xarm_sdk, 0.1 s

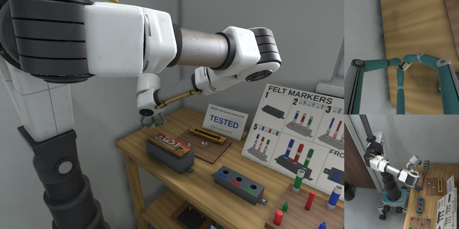R 447 139 71, 36 44 -82, -55 -61 -57, 13, tips 0 -9 197, 14 4 198, -15 5 198. Camera -90 -539 568, 62 63 -47, 70 -72 -5
arm.set_servo_cartesian([447.3, 139.2, 71.3, -145.6, 1.4, -41.3])
arm.set_gripper_position(64)
arm.move_thumb(0.0, -8.8, 196.6)
arm.move_index(14.1, 3.9, 197.9)
arm.move_middle(-14.6, 5.3, 198.2)

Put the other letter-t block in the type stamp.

arm.set_servo_cartesian([438.0, 105.0, 100.8, -154.0, 7.2, -59.3])
arm.set_gripper_position(0)
arm.move_thumb(0.0, -7.5, 196.2)
arm.move_index(3.1, 1.9, 194.6)
arm.move_middle(-3.5, 2.9, 195.0)
